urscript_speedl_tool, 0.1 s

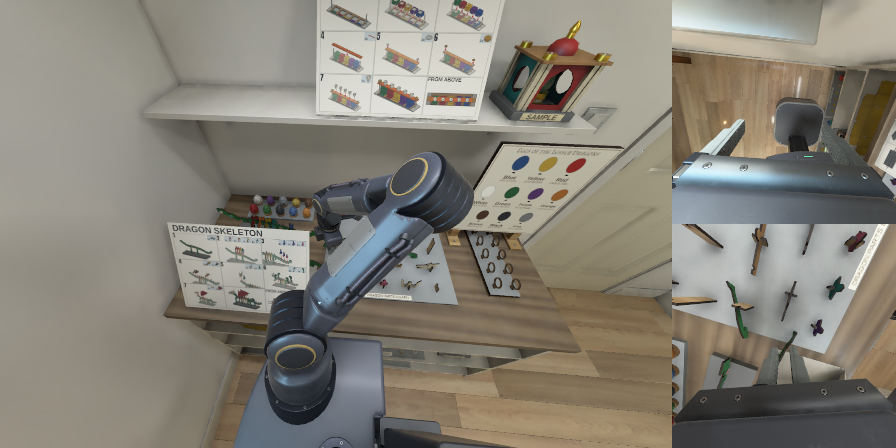R -20 634 433, 0 100 0, 32 0 -95, 16. L -450 438 -222, 0 100 0, 7 0 100, 110. Base. Head -86 49. Camera 761, 0 76 65, 100 0 0

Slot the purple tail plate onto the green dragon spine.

speedl(in_tool([0.016, 0.116, 0.072, 0.01, 0.00, 0.69]), a=5) # right
rq_move(218) # right
speedl(in_tool([-0.002, -0.004, 0.000, 0.00, 0.00, 0.00]), a=5) # left
rq_move(0) # left
set_base([0.000, 0.000, 0.00])
set_head([0.00, 0.00])
